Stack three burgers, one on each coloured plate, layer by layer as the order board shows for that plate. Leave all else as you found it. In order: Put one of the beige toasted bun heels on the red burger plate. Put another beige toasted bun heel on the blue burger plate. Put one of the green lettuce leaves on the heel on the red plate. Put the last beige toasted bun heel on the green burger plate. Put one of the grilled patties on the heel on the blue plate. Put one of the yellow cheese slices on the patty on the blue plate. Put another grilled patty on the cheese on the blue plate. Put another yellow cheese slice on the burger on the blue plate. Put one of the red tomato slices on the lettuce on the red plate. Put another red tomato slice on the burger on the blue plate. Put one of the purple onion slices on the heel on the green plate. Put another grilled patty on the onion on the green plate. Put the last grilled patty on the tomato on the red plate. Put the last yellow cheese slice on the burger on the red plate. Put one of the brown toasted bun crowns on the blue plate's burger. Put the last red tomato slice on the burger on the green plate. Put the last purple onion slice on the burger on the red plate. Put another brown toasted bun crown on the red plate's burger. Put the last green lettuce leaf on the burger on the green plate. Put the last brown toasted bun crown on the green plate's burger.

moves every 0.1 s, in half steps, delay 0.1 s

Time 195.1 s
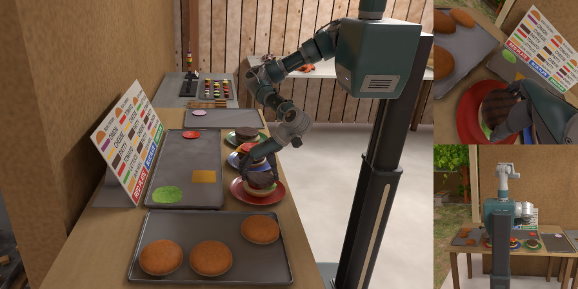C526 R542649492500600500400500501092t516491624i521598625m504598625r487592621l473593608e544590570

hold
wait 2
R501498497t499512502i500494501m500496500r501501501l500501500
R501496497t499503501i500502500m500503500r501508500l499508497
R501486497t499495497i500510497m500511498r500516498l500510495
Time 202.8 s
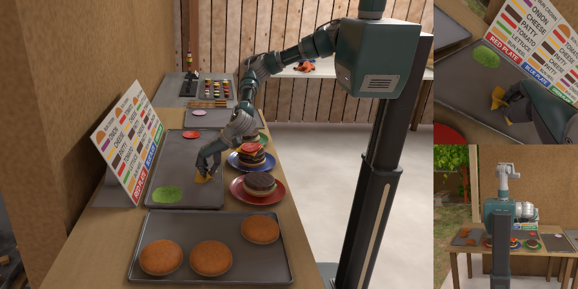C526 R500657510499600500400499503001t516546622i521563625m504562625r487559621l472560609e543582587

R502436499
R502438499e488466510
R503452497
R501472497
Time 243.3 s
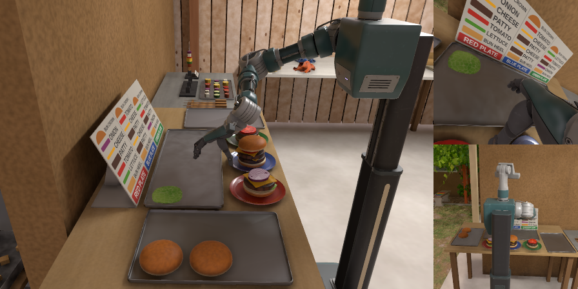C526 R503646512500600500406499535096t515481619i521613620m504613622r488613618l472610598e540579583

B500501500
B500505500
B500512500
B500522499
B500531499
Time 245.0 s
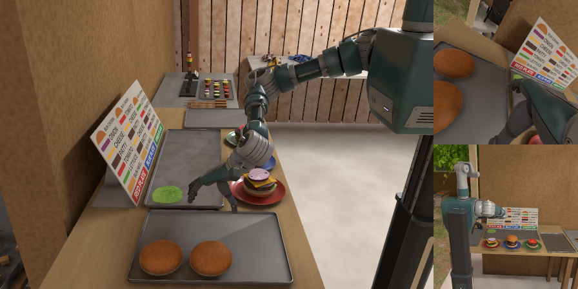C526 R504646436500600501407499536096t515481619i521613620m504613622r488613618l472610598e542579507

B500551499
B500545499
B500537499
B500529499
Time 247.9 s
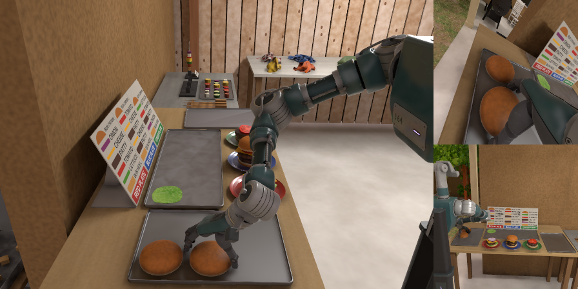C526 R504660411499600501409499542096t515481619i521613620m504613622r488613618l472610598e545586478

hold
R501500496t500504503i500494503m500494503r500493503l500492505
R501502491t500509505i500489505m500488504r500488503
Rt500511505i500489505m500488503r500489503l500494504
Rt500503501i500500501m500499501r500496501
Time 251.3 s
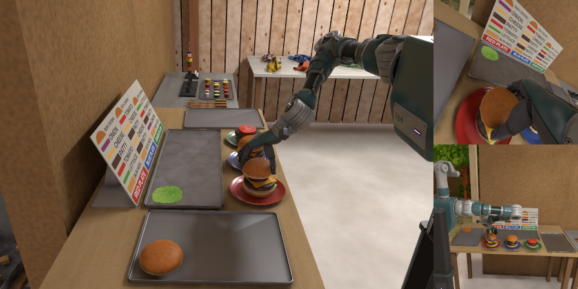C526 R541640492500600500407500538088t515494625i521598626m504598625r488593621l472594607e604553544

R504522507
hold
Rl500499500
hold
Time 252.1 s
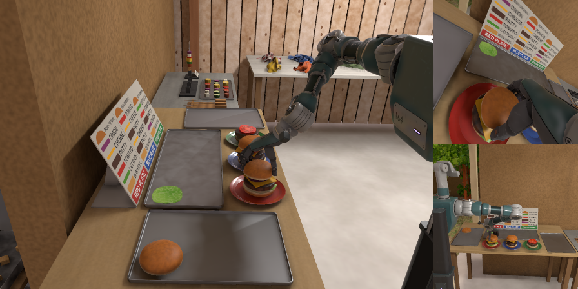C526 R541643493500600500407500538095t515492623i521602624m504602625r488599621l472597606e605553544

R503474497t500490497r500513497
R503448497r500508498l500506496
R502430499t500498499l500503498
R502446499l499504497
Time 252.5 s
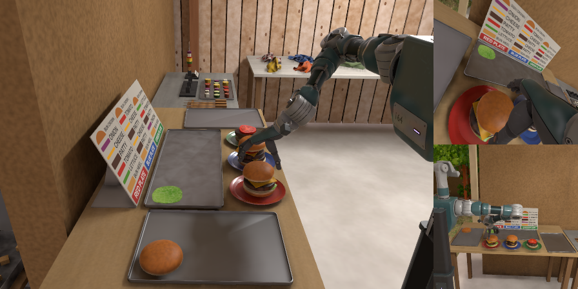C526 R541633493500600500407500538096t515482620i521611621m504612622r488612619l472608600e609550545

R503478497l500501499
Rl499501499
Rl499503498
hold
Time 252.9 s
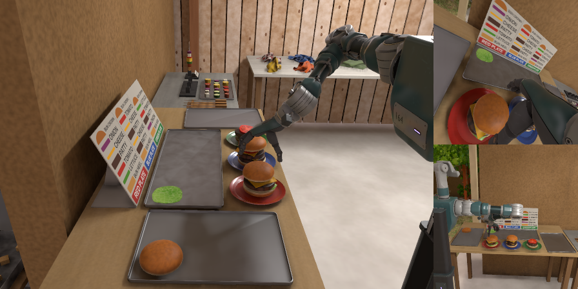C526 R541631493500600500407500538096t515482620i521611621m504612622r488612619l472608600e611549545

hold
R475500493t500506503i500496503m500495503r500494503l500491506
R446500488t500511504i500490504m500489503r500489503l501486508
R416502480t500512504i500487504m500488503r500488502l501488507
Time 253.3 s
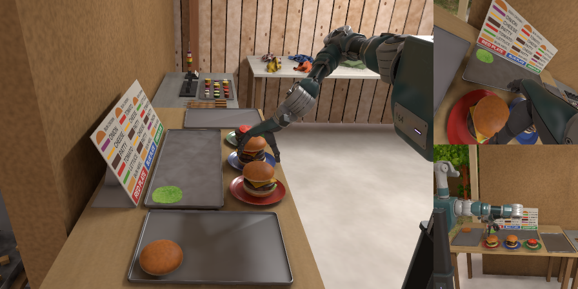C526 R536631492500600500407500538096t515487623i521608623m504606625r488606621l472602604e606551544

R400504477t500510502i500486502m500490501r500490501
R392504476t500504501i500493499m500489500r500489500l500498501e408520475
R390506478501502502500t500502500i500495498m500489500r500488500l500494502e409512470
R395514479t500503500i500493499m500488500r500488500l500490503
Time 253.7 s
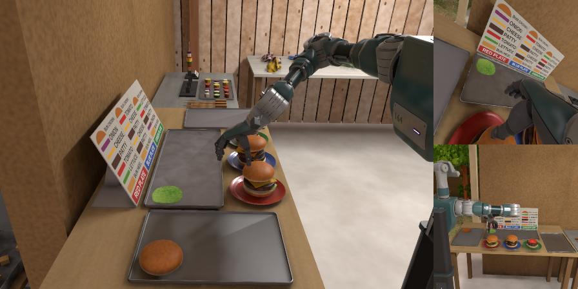C526 R511633487500600500408500538079t515497625i521591625m504590625r488589622l472593608e587555539

R397524478t500509500i500488500m500488500r500488500l500491502
R398532478t500511500i500487500m500488500r500488500l500490501
R398536478t500510500i500488500m500488500r500488500l500487500
R401538479t500510500i500495500m500495500r500495500e423524443
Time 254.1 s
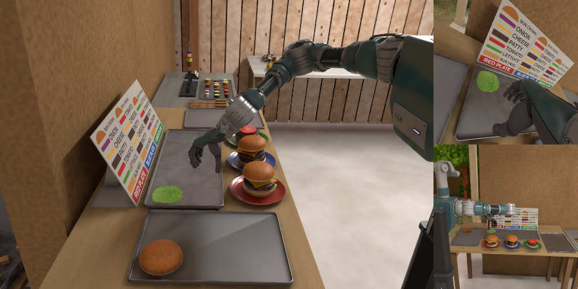C526 R492639483500600500408500538054t515507625i521577625m504576626r488576622l472580609e570560529

R407536479501502504500t500510500i500495500m500495500r500496500l500495500
R423528482t500510500i500496500l500498500
R448520487t500501500i500498500m500498500
R473508496t500510498i500493499m500496499
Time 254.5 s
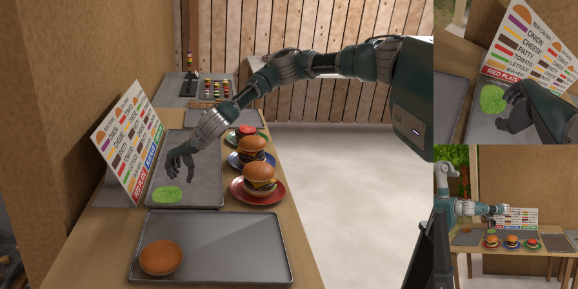C526 R474645480499600500408499539039t515517625i521572625m504572625r488572622l472574609e559564519

R493502498t500505500i500499500m500500499
Rt500510498i500496499m500498499
Rt500499500i500503500m500502500
R503502497m500501501
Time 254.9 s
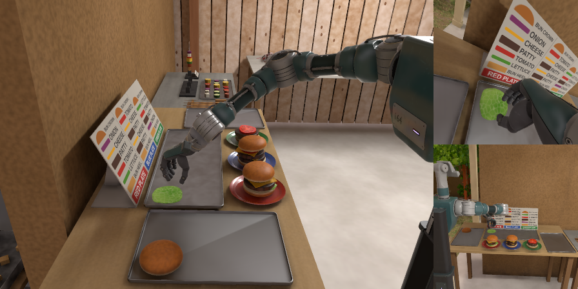C526 R474646480499600500408499539028t515526623i521569625m504570625r488572622l472574609e558565518

R502518493t500497501
R499536492
R499552490
R499554492e489522478
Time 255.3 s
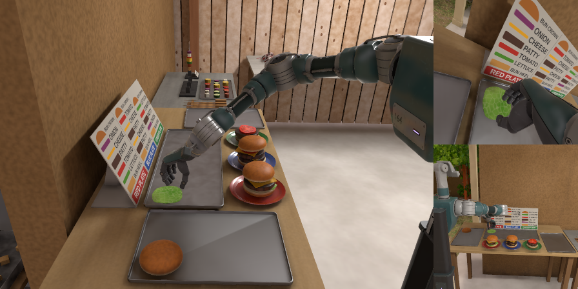C526 R473654478499600500408499539034t515523624i521571625m504571625r488572622l472574609e557569515

R503544495
R501530497
R504516499
hold
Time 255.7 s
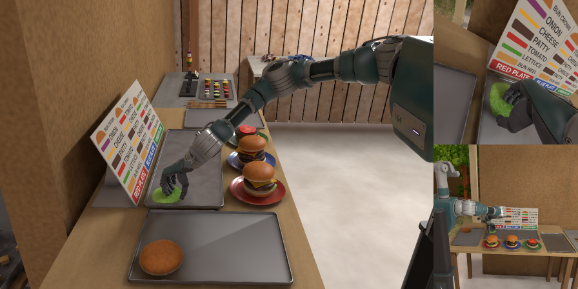C526 R473659478499600500408499539034t515522624i521572625m504571625r488572622l472574609e556571513

hold
hold
Rt500505500i500497501m500495500r500495500l500495500
hold
R502506499i500496500m500495500r500495500l500495500
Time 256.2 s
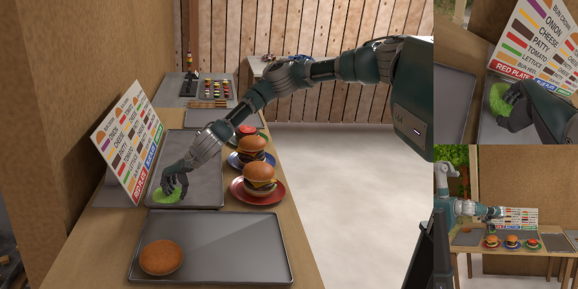C526 R473659478499600500408499539030t515524625i521570626m504568626r488568622l472570609e556571513

Rt500506500i500494500m500495500r500495500l500495500
Ri500494500m500495500r499495500l500495500
R502506499t500506500i500494500m500495500r500495500l501495500
Rt500508500i500493500m500494500r500495500l501495500
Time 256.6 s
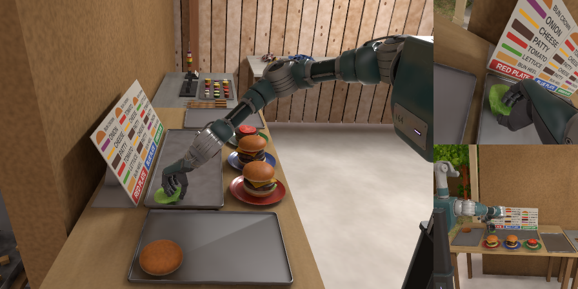C526 R473659478499600500408499539021t515525625i521562626m504561626r488561622l472563609e556571512

Rt500508499i500494500m500494500r500495500l500495500
Rt500510499i500493500m500494500r500495500l500495500
Rt500510499i500493500m500494500r500495500l500495500
Ri500493499m500494499r500495500l500495500
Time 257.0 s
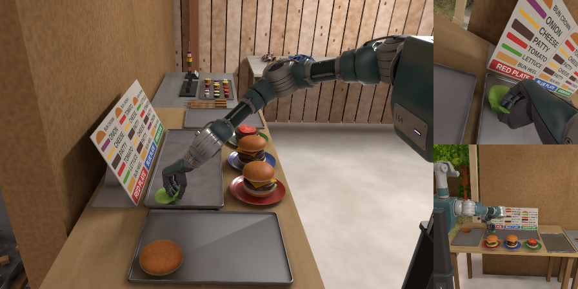C526 R473659478499600500408499539006t515533625i521555626m504554626r488556622l472558609e556571512

Rt500507499i500492498m500494499r500495500l500495500
Rt500506500m500495500r500494500l500495500
Rt500504500m500495500r500494500l500495500
Rt501507498m500498499
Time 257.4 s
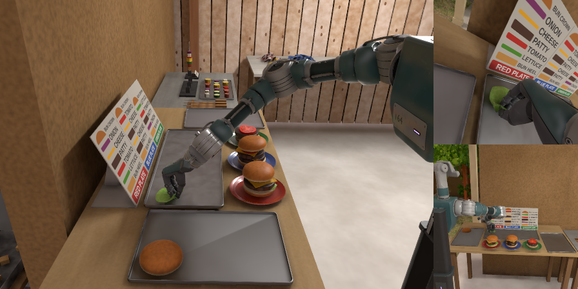C526 R473659478498600500408498539000t515536626i521552626m504550626r487548622l472551609e556571512

Rt501513496i499492497m500496498
Rt501516495i499490497m501495498
hold
hold
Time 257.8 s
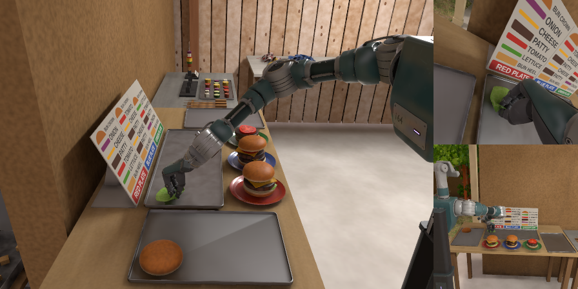C526 R473659478498600500408498539000t515537625i522551626m504550626r488547622l472549609e556571512

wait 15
R505496496
R505482496
R503460497
R504442499m500495497
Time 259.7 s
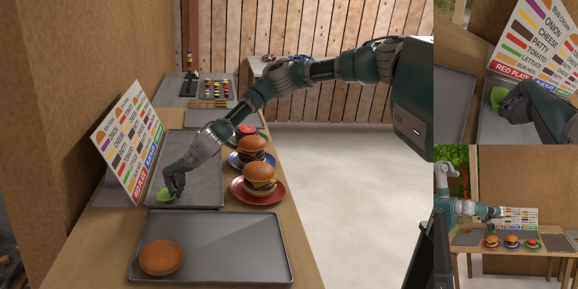C526 R473656478499600500408499539000t515537625i522551626m504550626r488547622l472549609e556570514

R504434499
R503434497
R501446497e502468512
R501458497e501476508
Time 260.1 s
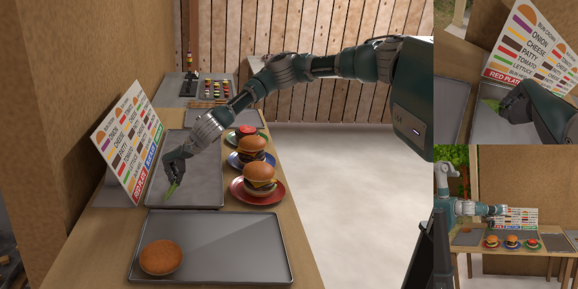C526 R473644478498600500408498539000t515537625i522551626m504550626r488547622l472549609e557564517

R502476499
hold
hold
hold
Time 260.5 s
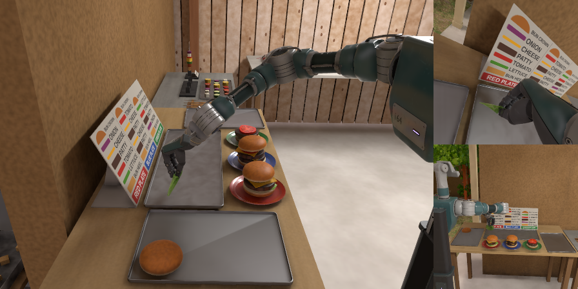C526 R473640478499600500408499539000t515537625i522551626m504550626r488547622l472549609e558562518

hold
hold
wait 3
R513496521
R525492547t501514495
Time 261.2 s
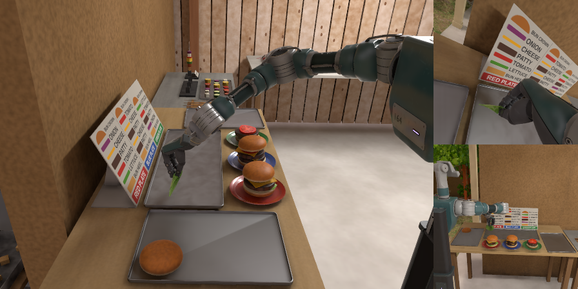C526 R474640479499600500408499539000t515537625i522551626m504550626r488547622l472549609e558562519

R541488575t501513496i499492497
R547488590m500496498
R552486597499500498500t501512496i499493497e569476553
R552486597e570470549
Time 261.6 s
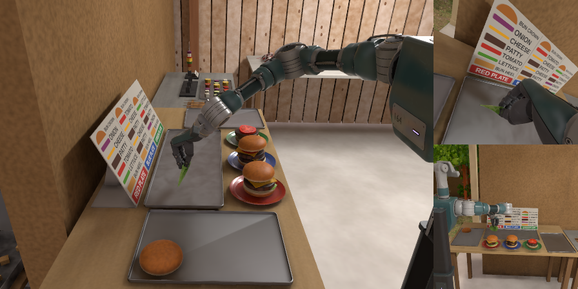C526 R481638495499600500408498539000t514537625i522550626m504550626r488547622l472549609e571559530

R550486599
R552488599i499493498
R552486599t501511497
R552486599
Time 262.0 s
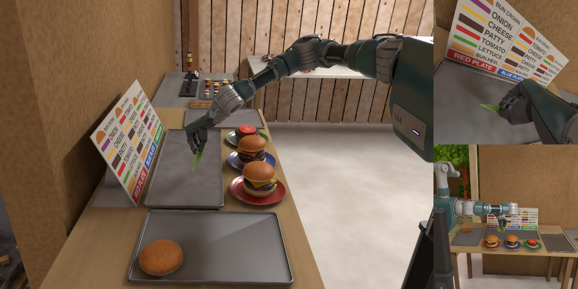C526 R493635519499600500408499539000t514537625i522551626m504550626r488547622l472549609e587554539

R552486599
R552486599
R552486599
R553486601499500498500
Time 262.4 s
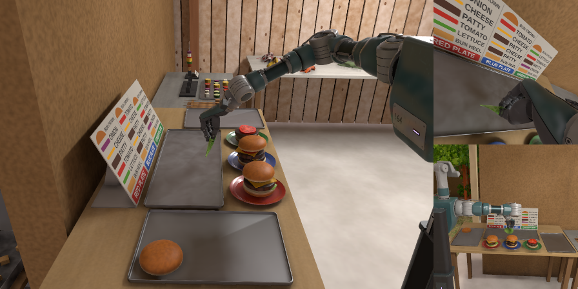C526 R502633537499600500408499539000t514537625i522550626m504550626r488547622l472549609e601550543

R552486599
R550486599
R552486599
R552486599
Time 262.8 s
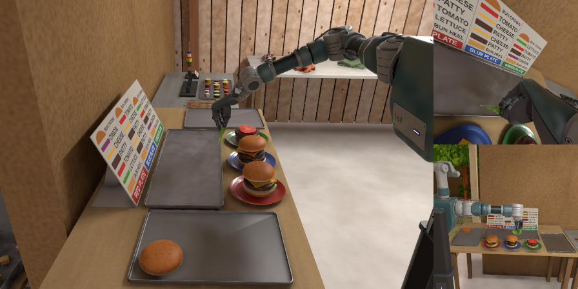C526 R512630559500600499408500539000t514537625i522550626m504550626r488547622l472549609e611548545

R552486597
R552488597
R556490596
R559496588
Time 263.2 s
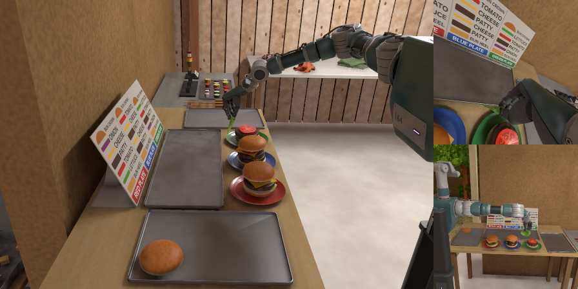C526 R522628580500600499408500539000t514537625i522550626m504550626r488547622l472549609e616546545

R571520559
R581544525
R581560491
R572562475
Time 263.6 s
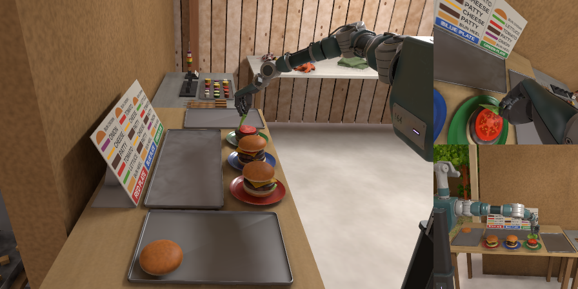C526 R539636591500600500408500539000t514537625i522550626m504550626r488547622l472549609e622545545

R554550470
R535534478
R517516486
hold
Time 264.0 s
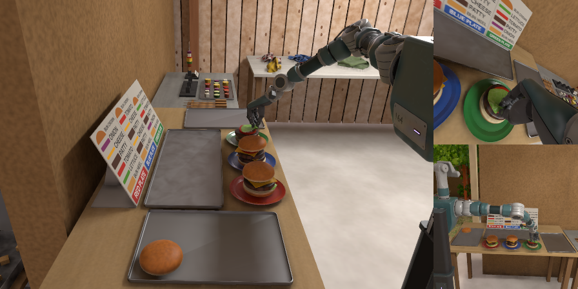C526 R547644588500600500408500539000t514537625i522550626m504550626r488547622l472549609e624544545

R500496494
hold
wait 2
R500496494
R499494490
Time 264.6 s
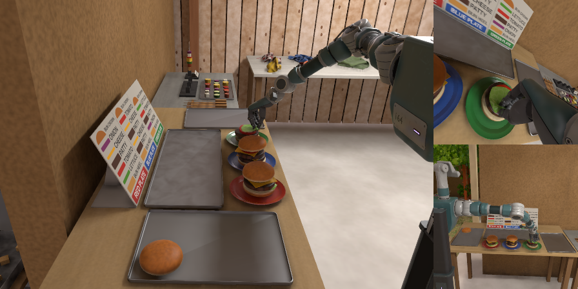C526 R547644588500600500408500539000t514537625i522550626m504550626r488547622l472549609e624544545

hold
hold
hold
R500494494t501510497i499495498m501497499r500501500
R500492494t501501499i500505501m500507500r499508501l498508501
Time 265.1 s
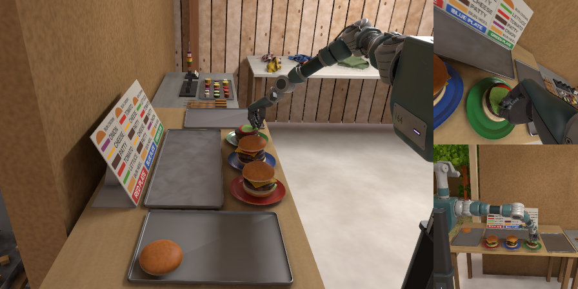C526 R547643587500600500408500539000t514537625i522551626m504550626r488547622l472549609e625544545

R501488496t501487499i500519501m500522501r498527503l498521502
R501482496t500479499i499526499m500525500r500526500l500528500
R500470494t500480500m500516499
R502460493t500489500m500510499r502508498
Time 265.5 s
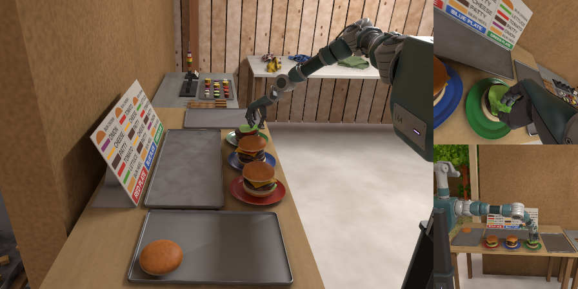C526 R547641587500600500408500539034t515522624i521572626m504572626r487572623l471574611e626543545

R501454496m500505499r501506499l501505499
R501456496
R501472496
hold
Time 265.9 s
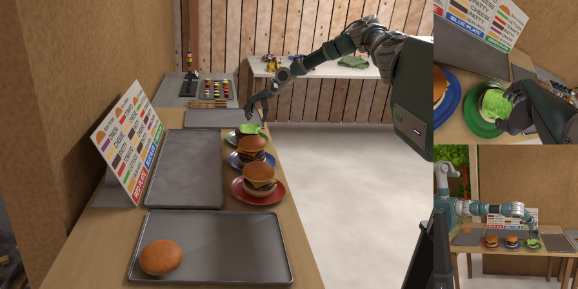C526 R547633587500600500408500539048t515515625i521578625m504578625r488579622l472581609e630540544

hold
hold
hold
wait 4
R492494473t500495500i500505500m500505500r500505500l501504500
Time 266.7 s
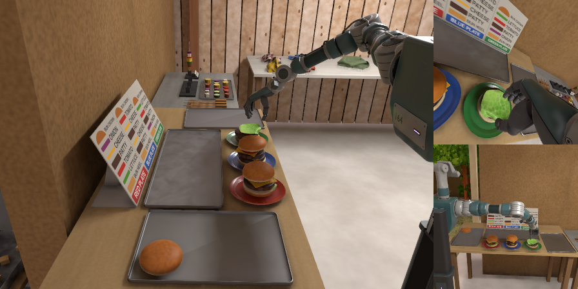C526 R547633587500600500408500539048t515515625i521578625m504579625r488579622l472581609e630540544

R479490448t500490500i500511500m500510500r500510500l501508500
R469486422502502499500t500485500i500515500m500515500r500515500l501511498
R462486407t500483500i500516500m500517500r500517500l500512496
R459488398500504500500t500483498i500513500m500517500r500517500l500510496
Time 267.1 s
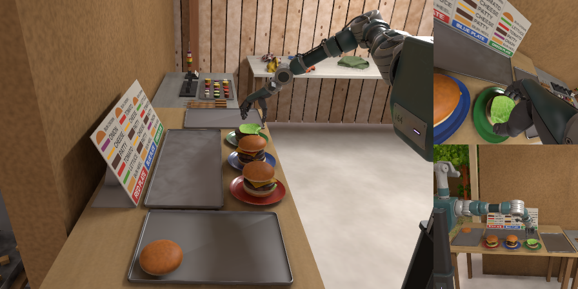C526 R541630574500600501408500540080t515499625i521595625m504595625r488595622l473592608e629536544

R457492396t500483495i500516496m500517497r500517497l499516492
R457496396501504502500t500487495i500513495m500513496r500512496
R457498398
R457500398500502500500l500504497
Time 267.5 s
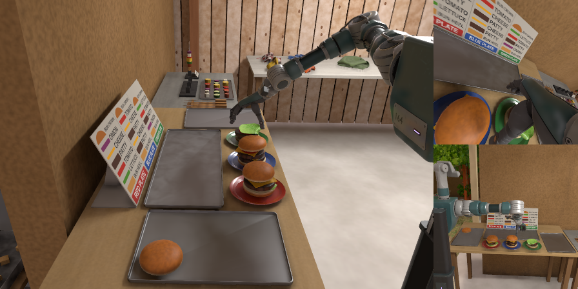C526 R532629552500600501409499542096t515482620i521612621m504612622r488612619l472607600e626539544

R457500398498502501500l500503497
R458500396498504501500
R459498398500504500500
R457498398l500501500
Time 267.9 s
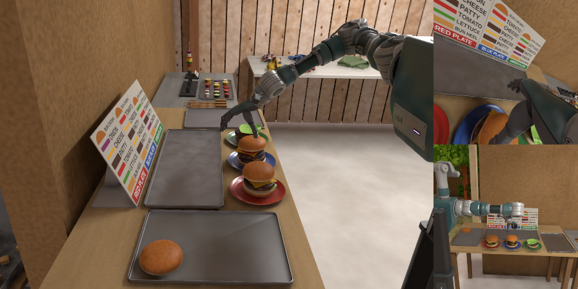C526 R524630531500600500410500544096t515481619i521613620m504613621r488613618l472610598e617545545

R457500398500502500500l500500501
R457504398500504500500
R460508399e420536487
R460508399501502502500
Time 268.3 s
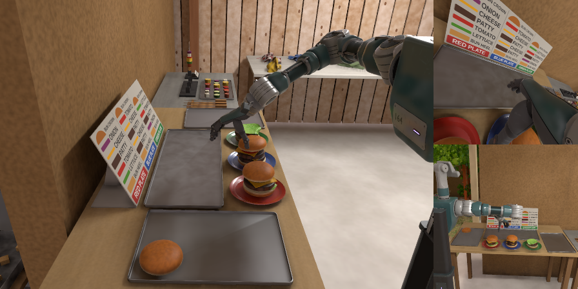C526 R515631510500600500411500546096t515481619i521613620m504613621r488613618l472610598e602554543

R459508398501502502500l500501499
R461514397500504500500
R460514399500504500500
R460514399500504500500
